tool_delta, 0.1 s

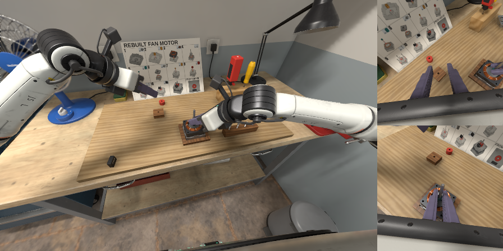R 21 340 355, -49 70 52, 72 0 69, 12. L -151 259 427, 31 71 63, 90 0 -44, 38. Base. Camera 1330, 0 72 69, 100 0 0

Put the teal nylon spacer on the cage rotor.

R497500503500500500488 L500500500
